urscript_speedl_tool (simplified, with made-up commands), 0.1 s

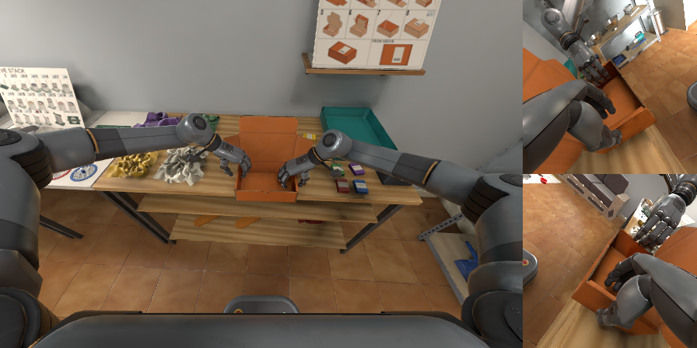R 121 543 406, -1 100 0, -100 -1 3, 42, tips 17 17 124, 26 75 124, 6 76 124, -15 76 121. L -94 502 426, 3 100 1, -100 3 2, 30, tips 17 -25 123, 26 -70 124, 6 -73 124, -15 -72 121. Base. Head 0 50. Camera 1398, 0 77 64, 100 0 0

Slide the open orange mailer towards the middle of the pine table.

right: speedl(in_tool([0.000, -0.022, -0.006, 0.00, 0.00, 0.00]), a=5)
right: rq_move(157)
right: set_thumb([0.000, 0.000, 0.000])
right: set_index([0.000, 0.000, 0.000])
right: set_middle([0.000, -0.016, 0.002])
right: set_ring([0.000, 0.000, 0.000])
left: speedl(in_tool([0.002, 0.000, 0.110, 0.00, 0.00, 0.00]), a=5)
left: rq_move(166)
left: set_thumb([-0.006, 0.037, 0.008])
left: set_index([0.002, -0.024, 0.011])
left: set_middle([0.000, 0.001, 0.010])
left: set_ring([0.000, 0.000, 0.000])
set_base([0.000, 0.000, 0.00])
set_head([0.00, 0.00])
